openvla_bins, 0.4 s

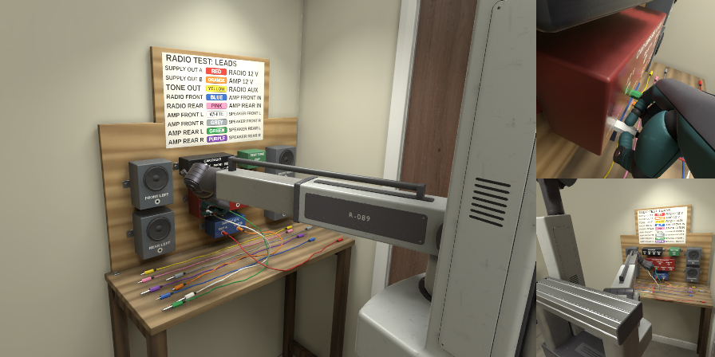R -203 130 1221, -33 79 51, 71 -15 69, 0, tips 16 37 104, 19 57 102, 7 32 69, -8 29 63, -17 31 56. Base. Camera 1419, 2 -97 -24

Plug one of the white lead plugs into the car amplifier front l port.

130 128 125 128 128 128 0 128 128 128 128 128 128 128 128 128 128 128 128 128 128 128 128 128 128
